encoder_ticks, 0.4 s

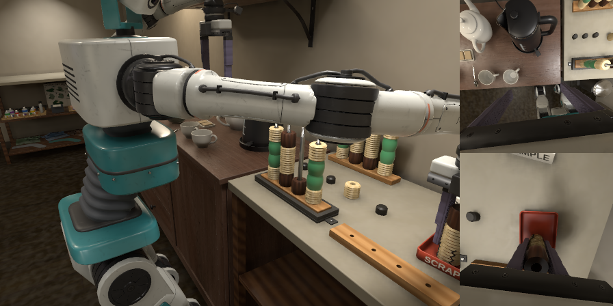R joints 88 65 -98 52 95 -82 -10, 484 -602 42, 0 0 -100, -7 -100 0, 40. L joints 127 35 -96 99 123 -100 66, 400 140 314, 0 0 -100, 0 -100 0, 128. Torso joints 345. Base. Camera -153 -771 443, 51 78 -37, 83 -56 -2
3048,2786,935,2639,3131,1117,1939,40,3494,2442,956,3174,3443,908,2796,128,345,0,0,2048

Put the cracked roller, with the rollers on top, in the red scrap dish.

3048,2786,935,2639,3131,1117,1940,54,3494,2442,956,3174,3443,908,2796,128,345,0,0,2048
